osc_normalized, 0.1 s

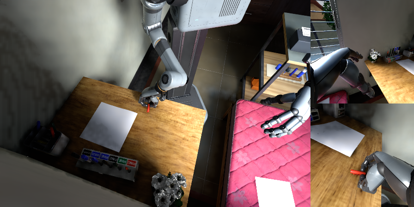R 255 -310 -3, 25 -8 -97, -56 -82 -8, 1, tips 18 33 106, 25 56 107, 6 44 73, -13 40 65. L 522 46 265, -21 -60 -77, -83 52 -18, 96, tips 17 13 122, 29 -106 123, 6 -107 125, -18 -107 121. Base. Camera 686 -356 754, -50 10 -86, 21 98 -1

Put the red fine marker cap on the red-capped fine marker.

[0.000, 0.002, 0.025, 0.000, 0.000, 0.000, 1.00, 0.000, 0.000, 0.000, 0.000, 0.000, 0.000, 0.000, 0.000, -0.008, 0.000, 0.000, -0.011, 0.000, 0.000, 0.000, 0.000, 0.000, 0.000, -1.00, 0.000, 0.000, 0.000, 0.000, 0.000, 0.000, 0.000, 0.000, 0.000, 0.000, 0.000, 0.000, 0.000, 0.000, 0.000]
